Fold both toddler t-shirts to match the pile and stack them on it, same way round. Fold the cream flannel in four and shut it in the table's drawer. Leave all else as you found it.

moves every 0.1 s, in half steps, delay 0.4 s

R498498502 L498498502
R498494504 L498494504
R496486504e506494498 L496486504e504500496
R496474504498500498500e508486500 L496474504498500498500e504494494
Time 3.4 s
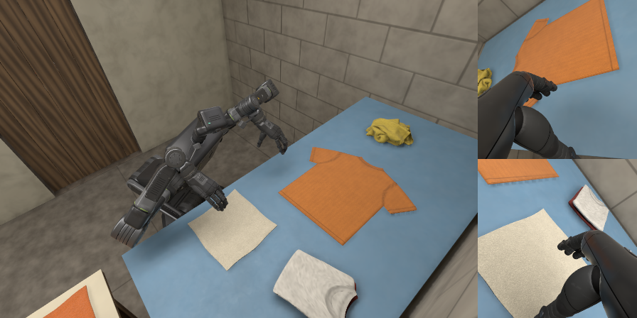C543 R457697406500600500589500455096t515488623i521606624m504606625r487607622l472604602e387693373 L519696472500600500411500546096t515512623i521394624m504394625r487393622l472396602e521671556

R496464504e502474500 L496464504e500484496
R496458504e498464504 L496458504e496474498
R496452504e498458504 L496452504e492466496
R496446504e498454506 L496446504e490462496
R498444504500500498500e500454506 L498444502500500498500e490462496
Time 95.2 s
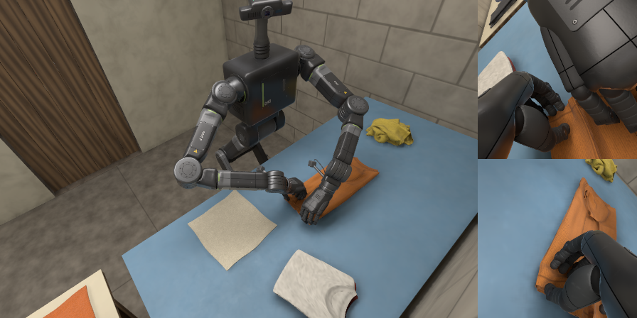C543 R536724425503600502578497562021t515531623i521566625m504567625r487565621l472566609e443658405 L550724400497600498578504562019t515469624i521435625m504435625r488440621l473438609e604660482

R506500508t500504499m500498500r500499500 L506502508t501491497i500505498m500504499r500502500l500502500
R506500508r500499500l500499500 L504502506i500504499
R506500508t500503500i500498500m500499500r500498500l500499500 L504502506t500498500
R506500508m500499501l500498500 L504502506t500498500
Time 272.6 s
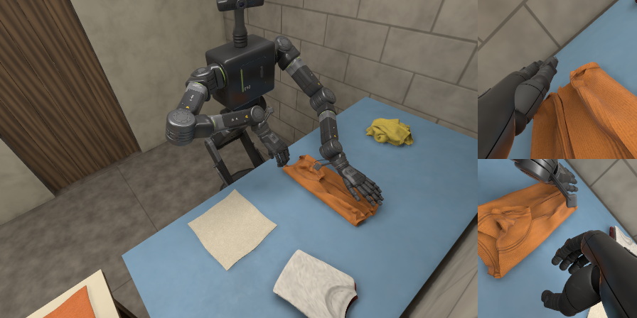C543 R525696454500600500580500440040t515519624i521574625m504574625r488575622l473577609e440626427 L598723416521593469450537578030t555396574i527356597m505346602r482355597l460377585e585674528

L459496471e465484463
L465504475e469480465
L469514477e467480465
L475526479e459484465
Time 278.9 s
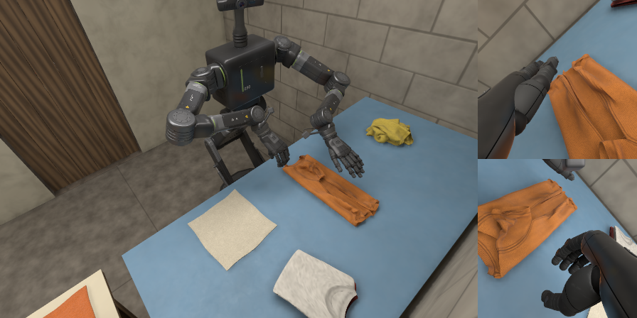C543 R525696454500600500580500440040t515519624i521574625m504574625r488575622l473577609e440626427 L586706443510598482451521584031t561400577i526359600m505348604r482355598l460377585e605663544

Lt454543505i499509504m500514503r502514506
Lt481517498m500507501r501509503l503505503
Lt493508498
R502500504t500501500r500496500l500497500 L498498508t495494500i500505501m500507500r500509501l501504503
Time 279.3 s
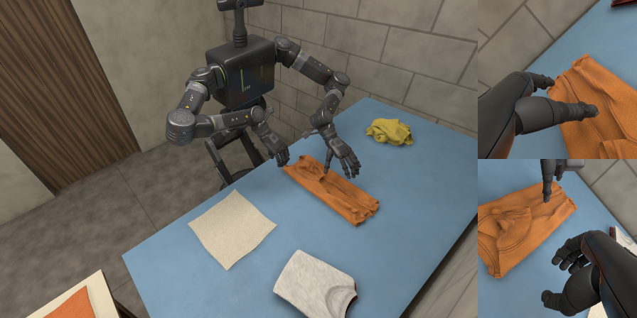C543 R525696454500600500580500440040t515519624i521574625m504574625r488575622l473577609e440626427 L586706443510598482451521584089t539493626i521391623m504387624r487384618l469391599e605663544

R504502508502500498500t500506499i500497499m500498499 L493498520500502502500t496489500i500511501m500512500r500513501l501507504
R508506512t500502500i500498500m500498500r500498500l500499500 L487498534502502504500t497488500i500512500m500513500r500513500l501508504
R512510514504502498500t500503500m500499500r500499500l500499500 L483496545502502506500t499488500i500512500m500513500r500512500
R514514516504502498500t500507499i500496500m500498500 L480496553502502508500t499487500i500512500m500512500r500511500l500506503
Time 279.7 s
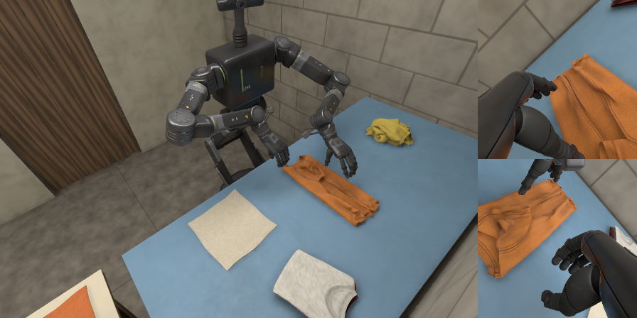C543 R525696454500600500580500440040t515519624i521574625m504574625r488574622l473576609e441626427 L586706444510598482451521584096t518509624i521396625m504395625r487394621l472397602e605663545

R516516515504502496500t500501500i500499500m500499500 L478498557504504510500t500486500i500514500m500512500r500512500l500509503e517496537
R517518517504502496500t500505499i500497499m500497499 L474498559504504510500t500487500i500512500m500512500r500512500l500514502e517494537
R517518517506502496500t500496501i500501500m500499500 L472498561504504510500t500489500i500512500m500512500r500512500l500515501
R516520515506502496500 L470498563504504510500t500497500i500505500m500507500r500510500l500511500
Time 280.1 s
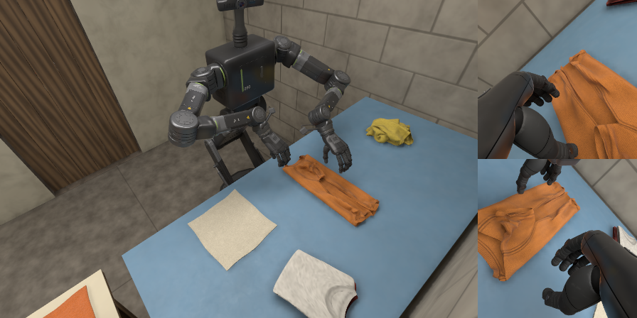C543 R527698456502600503580500440033t515524624i521571625m504572625r488571622l473574609e443628427 L583706451506598483451518585066t515493624i521412625m504412625r487411622l472405607e607664550

R516522515506502496500m500501501 L468498561504504510500t500499500i500505500m500505500r500505500l500505500
R517522517504502496500 L466498557504504510500t500498500m500503500r500503500l500504500
R516522515504504494500 L464498555504504512500m500501500
R516522515504504494500 L466502551504504512500t500499500m500501500
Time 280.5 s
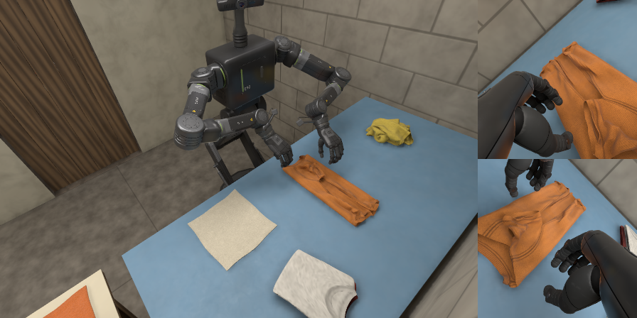C543 R531703460505600507579500438032t515524624i521571625m504570625r488571622l473574609e447632427 L577706465499599486453512587038t515480624i521427625m504426625r488427622l472424609e610664558

R514522514506502496500 L466508549504504510500t500498500i500502500m500501500e503500526
R512520512506502496500 L467516543504502508500t501492499i500504500m500503500
R510520510e512514502 L471524537504502508500t500499500i500499500m500501500
R510516510504502496500e512512502 L475528531504502508500i500498500
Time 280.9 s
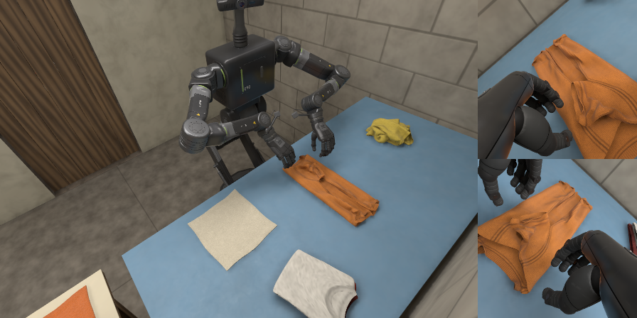C543 R534707462508599509578500437033t515523625i521571625m504571626r488571622l473574609e450637427 L570706474492599488454507589034t515478624i521429625m504428625r488428622l472426609e611665565

R508514508 L479524527502502506500m500499500
R504510506 L487516518502502504500t500502500
L492508510
hold
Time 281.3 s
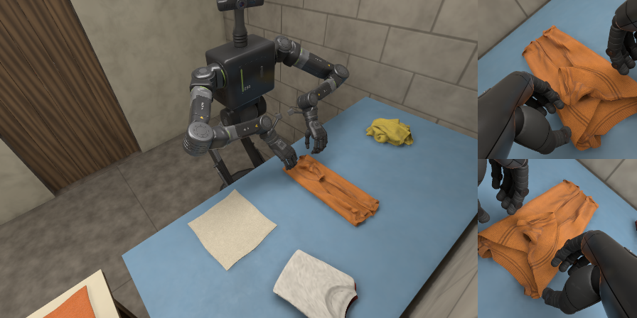C543 R537711464511599513577500436033t515523625i521571625m504571626r488571622l473574609e453640427 L564711483486599491455501589031t515476624i521429625m504430625r488428622l472426609e611666570

hold
hold
hold
hold
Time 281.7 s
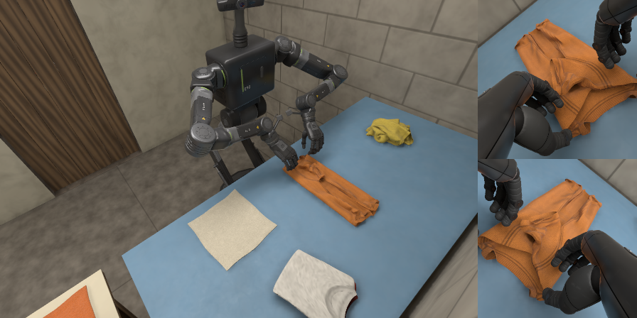C543 R538713465511599513577500436033t515523625i521571625m504571626r488571622l473574609e454642428 L563713484484598492456500590033t515477624i521429625m504429625r488428622l472426609e610667572

L498498500
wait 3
R500506502 L500506500
R498514502498500498500 L498516502498500498500
R496524504496500498500 L498524502498500496500
R496528504496500498500 L496528502498500494500
R496532504496500498500 L498530502496500494500
R496530502494500498500 L498530502496500496500
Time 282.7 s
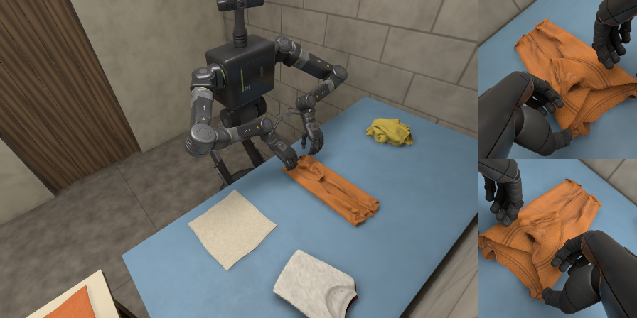C543 R538714465511599513577499436033t515523625i521571625m504571626r488571622l473574609e454643428 L563714484485599492456501590033t515477624i521429625m504429625r488428622l472426609e610668572

R496526502 L498528502498500496500
R498520504496500498500 L498522502498500496500
R498512502e504506502
hold
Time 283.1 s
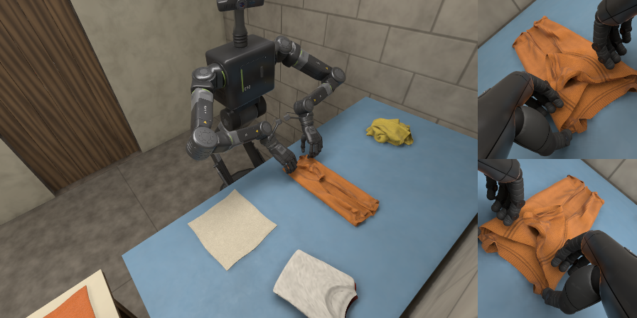C543 R537720465512599509577497436033t515523625i521571625m504571626r488571622l473574609e454648429 L562720484488599490456504590033t515477624i521429625m504429625r488428622l472426609e608672573

hold
hold
hold
R500500500 L498500500
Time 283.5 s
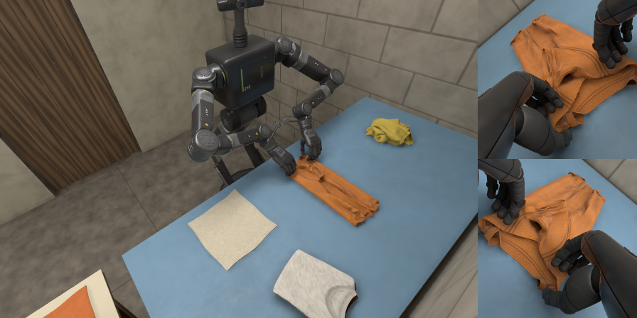C543 R537723466513599508577495436033t515523625i521571625m504571626r488571622l473574609e455650429 L562723484490599489456506590033t515477624i521429625m504429625r488428622l472426609e607673573

R500502502 L498502500
L498504500
R500502502
R500502500 L500502500
R500502500 L500504500
R498502502
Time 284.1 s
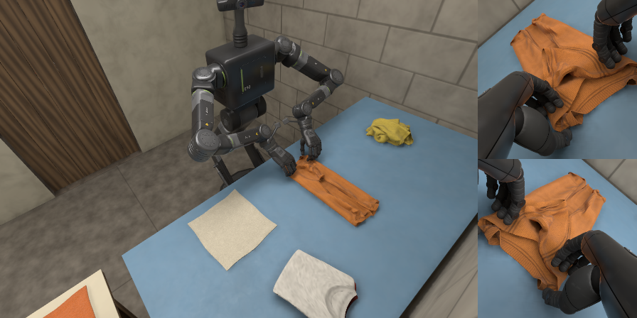C543 R537724466513599508577495436033t515523625i521571625m504571626r488571622l473574609e455650430 L562724484490599489456506590033t515477624i521429625m504429625r488428622l472426609e607673573

R498502502 L498504502m500499501
hold
hold
hold
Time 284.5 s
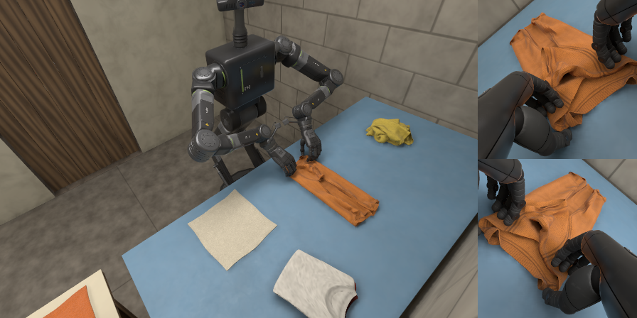C543 R537724466513599507577495436033t515523625i521571625m504571625r488571622l473574609e455650430 L562724484490599489456506590033t515477624i521429625m504430625r488428622l472426609e607674573

R500502500 L500502500
hold
Lm500498501
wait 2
Rt500506500i500496500m500495500r500495500l500495500 L500502500t500495500i500505500m500504500r500505500l500505500
R502502498 L502502496
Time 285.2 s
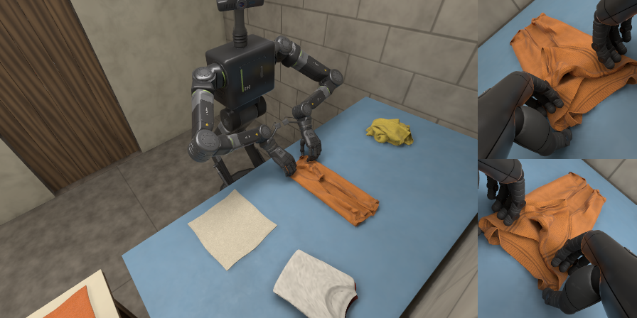C543 R537724466513599507577494436033t515523625i521571625m504571625r488571622l473574609e455651430 L562724484490599489456506590033t515477624i521429625m504430625r488428622l472426609e607674573

R506502496t500506500i500496500r500495500l500495500 L502502494i500505500m500504500r500505500l500505500
R506500496t500505499i500496500m500496500r500495500l500495500 L504502494t500496500i500505500m500504500r500505500l500505500
R506500496t499505500m500496501r500495500l500495500 L504500494t500496500i500505500m500504501r500505500l500505500
R506500494i500496501m500496501r500495500l500494500 L504500492i500505500m500503501r500505500l501506500
R506502494t500504500i500496500m500496500r500495500l500494500 L504502492t500496500i500505500m500503501r500505500l501506500
R506502494t500505500i500495500m500495500r500495500l500494500 L504502494t500496500i500505500m500504501r500505500l500505500
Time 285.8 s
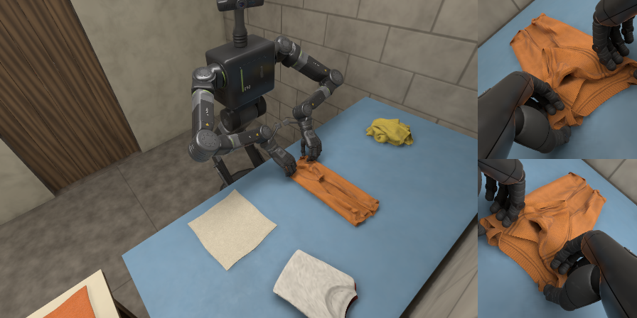C543 R538724465513599507577495436022t516529625i521566625m504565625r488565622l472567609e455650430 L563724483490599489456506590022t515472624i521435625m504434624r488435622l472433609e607674573

R506502496t500506500i500494500r500495500l500494500 L504502494t500496500i500505500m500503501r500505500l500505500
R506500494t500506500i500495500m500496501r500495500l500494500 L504502492t499495500i500505500m500504501r500505500l500505500
R506502496t500507500i500494500m500496501r500495500l500494500 L504502494t499495500i500505500m500504501r500505500l500505500
Rt500508499i500494499m500496500r500494500l501494500 Lt499494500i500506500m500504501r500505500l500506500
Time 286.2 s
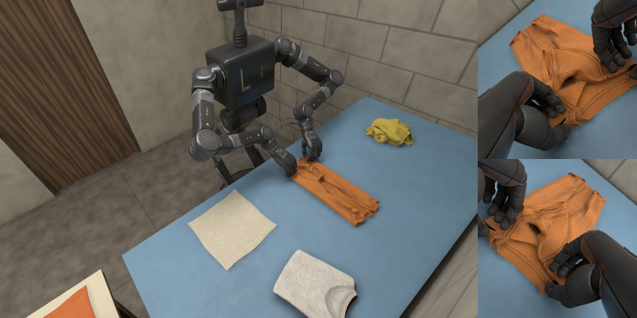C543 R539724464513599507577495436012t515533625i521561625m504559625r488558622l472560609e456650430 L563724482490599489456506590012t516468624i521441625m504440625r488441622l473440609e607674572

Rt500509499i500494500m500495500r500494500l501495500 Lt499492499i500506499m500504500r500506500l500506500
Rt500506499i500494499m500495500r500495500 L500502500t499491499i500507498m500505500r500506500
R498502498t500504499i500493499m500495500 Lt499494498i500503499m500501500
Rt500510497i499495498m500498499 Lt500488496i500506498m500503499
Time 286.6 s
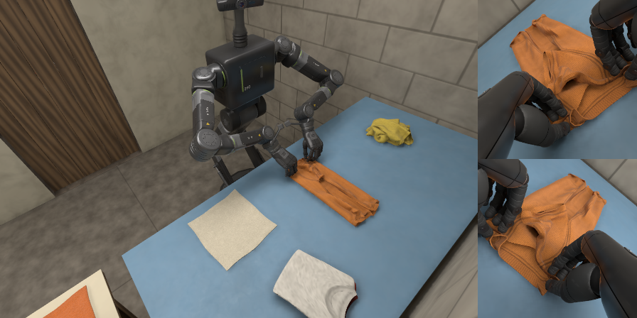C543 R540724463513599507577495436002t515537626i521554626m504554625r488551622l472552610e456650430 L564724480490599489456506590004t516466626i521447626m504446625r487448622l472447610e607674571

Rt501518494i499492497m500497498 Lt501481493i499510496m500505497
Rt501525492i499490496m500496497 Lt501478492i499512495
R498502500t502525491 Lt501478492i498512495
Rt502525491m501495498
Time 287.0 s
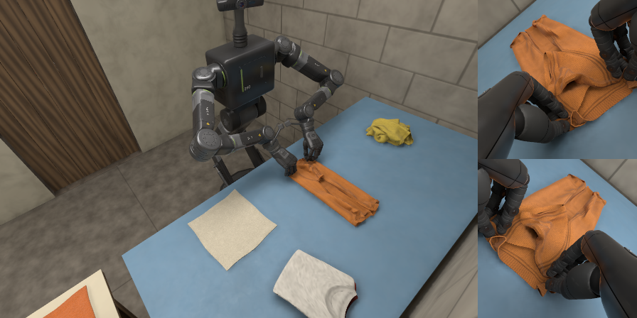C543 R540724463513599507577495436000t515536626i521550626m504552626r488547622l473549610e456650430 L564724480490599489456506590001t516464625i521449626m504447626r487453622l472451609e607674571

Ri498490496
hold
Rm500495498
R500500500 L500500502
R500490498 L502490502
R500476496 L504476502
R500462492 L506462500
R502454490 L508454498
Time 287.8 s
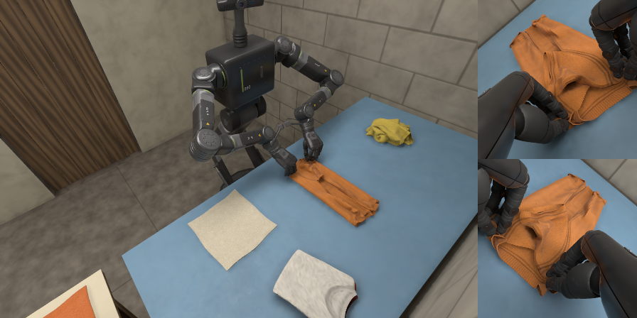C543 R540724463513599508577495436000t515538626i521550625m504551625r488547622l473549610e456650430 L564724480490599489456506590000t515462625i521448626m504448625r487453622l472451609e607674571

R504448488e496462492 L508448494
R508444486e498458492 L510444492
R509442482e498458494 L512442488
R511442480e496458494 L516440486
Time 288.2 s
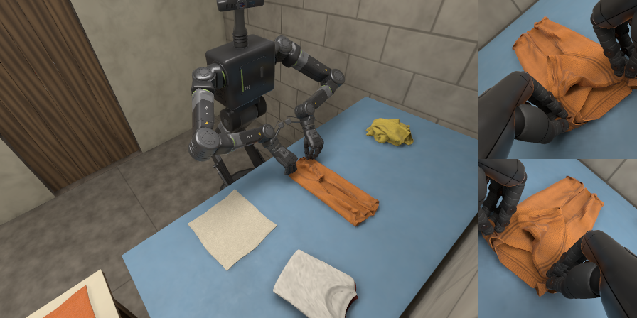C543 R541719462513599508577495436000t515538626i521550625m504551625r488547622l473549610e455646429 L565719480490599489456506590000t515462625i521448626m504448625r487453622l472451609e608671571

R515444478e498458494 L517442481502500500500
R517446477 L517444479
R517450475 L519452477
R517454475 L519454477
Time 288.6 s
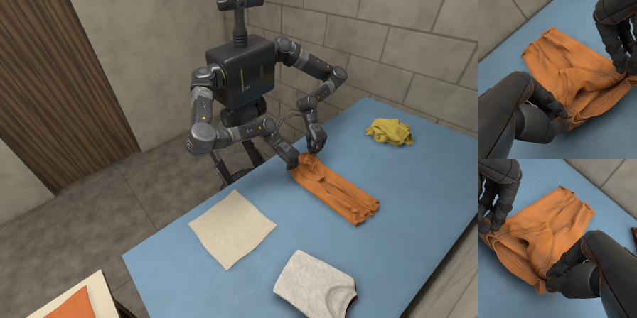C543 R542708459513599508577495436000t515538626i521550625m504551625r488547622l473549610e454638427 L567708478490599489456506590000t515462625i521448626m504448625r487453622l472451609e611666568

R515464480 L517464481
R511470484 L513470484
R506482492 L508482492e504486492
Le502490496
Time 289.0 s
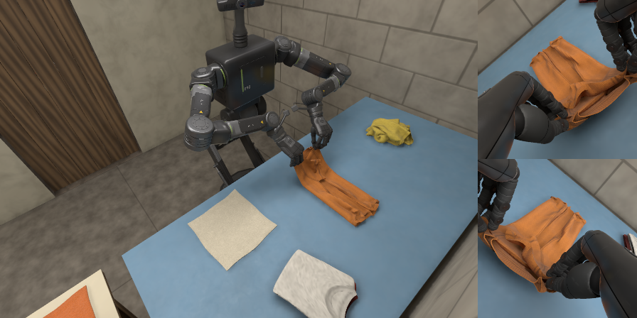C543 R545698454513599508577495436000t515538626i521550625m504551625r488547622l473549610e454631426 L571698474490599490456505590000t515462625i521448626m504448625r487453622l472451609e613661564

L498498502
R500498502
hold
hold
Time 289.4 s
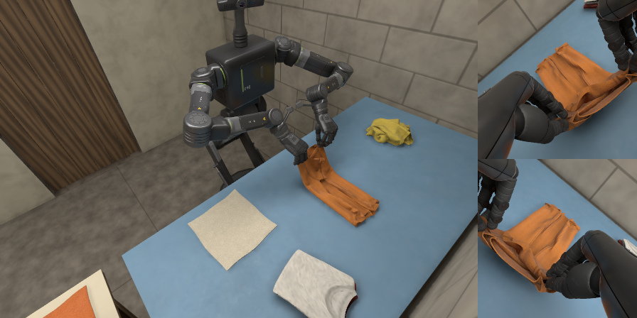C543 R548694451513599508577495436000t515538626i521550625m504551625r488547622l473549610e454629426 L573694471490599490456505590000t515462625i521448626m504448625r487453622l472451609e613658562

hold
R498498502
hold
R500494500 L500494500
R504486494 L506486494498498500500
R510474488498500498500 L510474488
R513468484 L513468484
R515462480498500498500e500476500 L513462482498500498500
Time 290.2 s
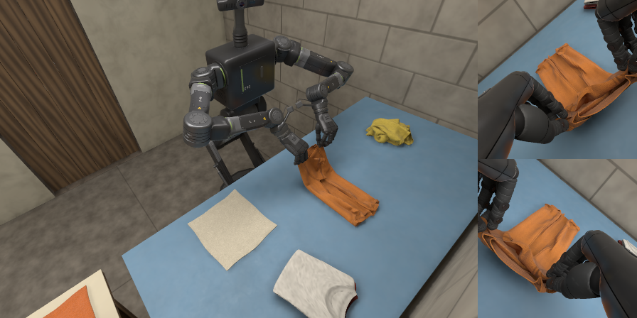C543 R548694451513599508577495436000t515538626i521550625m504551625r488547622l473549610e454629426 L573694471490599490456505590000t515462625i521448626m504448625r487453622l472451609e613658562

R517458477498498498500e500470500 L515458480496498498500
R517454475496498496500e502470502 L517454477496498498500
R519452473 L519452475496498498500
R521446471498498496500 L521446471
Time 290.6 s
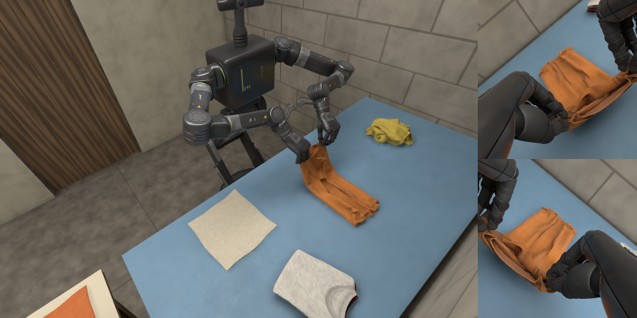C543 R550689448514599507577494436000t515538626i521550625m504551625r488547622l473549610e454625426 L575689468490599489455506589000t515462625i521448626m504448625r487453622l472451609e614656560

R523444469498498496500 L523444469496498498500e501468478
R525442467496498496500 L523442469496498498500
R525438467496498496500 L523438467494498496500
R525438465496498496500 L525438467
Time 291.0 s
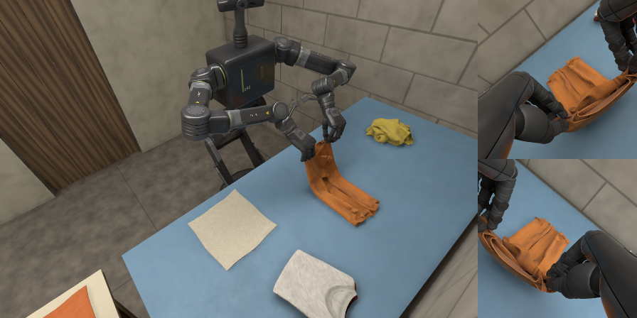C543 R554680443515599505577491437000t515538626i521550625m504551625r488547622l473549610e454620427 L579680463491599486455508589000t515462625i521448626m504448625r487453622l472451609e614652556

R527434463 L525436465494498498500
R527434461496498494500 L525434465494498498500
R529434461496498492500 L527434463492496496500
R529434459494498490500e508476506 L529434461490496494500
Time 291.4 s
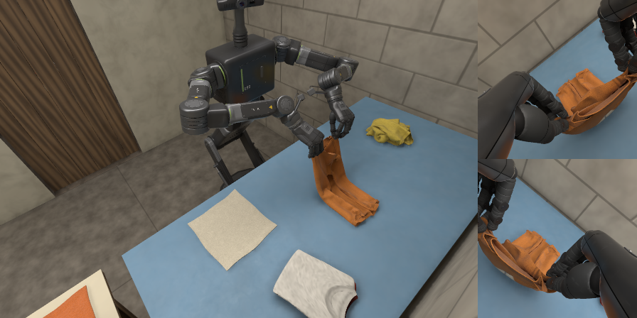C543 R559669436518598503578488438000t515538626i521550625m504551625r488547622l473549610e455615427 L584669456493598483454512588000t515462625i521448626m504448625r487453622l472451609e614646551

R529436459494498492500 L527434461490496492500e495466474
R527434457492496492500 L527436461490496494500
R527434457492496490500 L527434461490498494500
R527436459494496490500 L527436461490498494500
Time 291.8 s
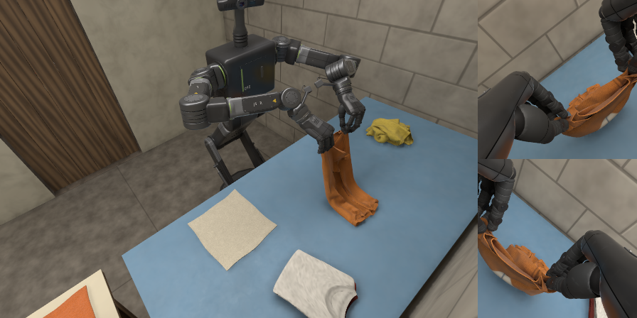C543 R566655426522598501578483440000t515538626i521550625m504551625r488547622l473549610e457610428 L590655447495598478452517586000t515462625i521448626m504448625r487453622l472451609e613640546

R525436463494498490500 L523434465490496494500
R521436465494498490500 L519436469490496494500
R517436471494498490500 L513438478490496494500
R513436478494496492500 L511438482490496494500
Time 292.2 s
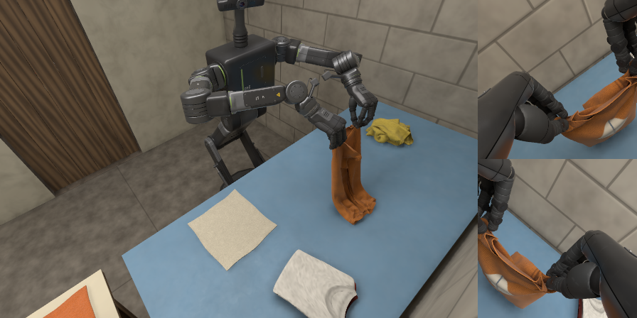C543 R571644419527596497578476443000t515538626i521550625m504551625r488547622l473549610e459607429 L595644440499596473451523584000t515462625i521448626m504448625r487453622l472451609e612634541

R509436482494496492500e510484506 L508438486492496494500
R508440484494496490500e504482506 L508438488492496492500
R506442488494498490500 L504440490490496492500
R506446490494498490500 L504446492490496494500
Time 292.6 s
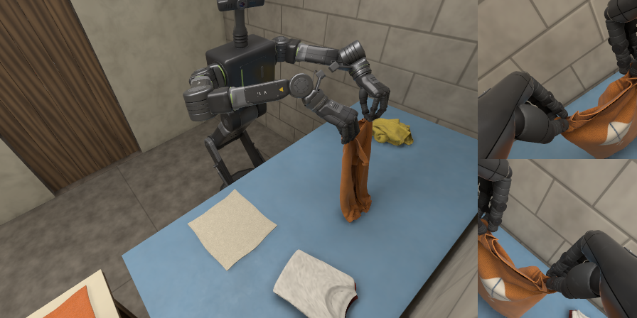C543 R575632412533594494578470445000t515538626i521550625m504551625r488547622l473549610e462605430 L599632433503594467450530581000t515462625i521448626m504448625r487453622l472451609e610628536

R504448492494498492500 L502450496492498496500
R504454494496498494500 L502454498494498496500e494470492
R502458496496498494500 L500458498494498496500
R500468498 L500468500496498496500
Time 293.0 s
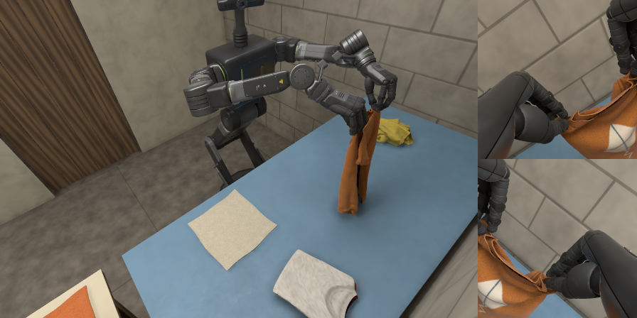C543 R577620408538592491577463448000t515538626i521550625m504551625r488547622l473549610e463602431 L601620430508592461450537578000t515462625i521448626m504448625r487453622l472451609e608623534

R498480500
L498492502
hold
hold
